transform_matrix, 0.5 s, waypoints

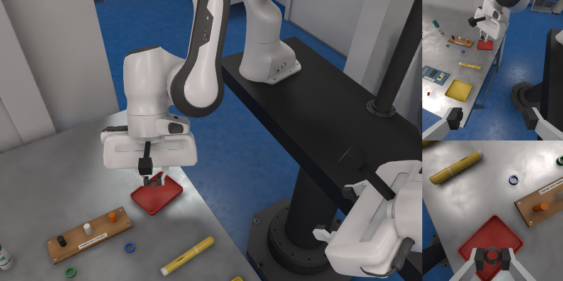R 599 29 58, 20 44 -88, 91 -41 0, 21. L 404 353 227, 30 -71 -64, -92 -40 0, 80. Camera 720 549 702, -32 -63 -71, -89 46 0
right matrix: 0.359 0.911 0.201 0.599 0.799 -0.411 0.439 0.029 0.483 0.003 -0.876 0.058; gripper: 0.021
left matrix: 0.255 -0.918 0.304 0.404 -0.582 -0.397 -0.710 0.353 0.772 0.004 -0.636 0.227; gripper: 0.080

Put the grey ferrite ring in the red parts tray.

right matrix: 0.360 0.912 0.196 0.596 0.801 -0.410 0.436 0.028 0.478 0.000 -0.878 0.051; gripper: 0.011
left matrix: 0.256 -0.918 0.303 0.404 -0.583 -0.397 -0.709 0.353 0.771 0.005 -0.636 0.227
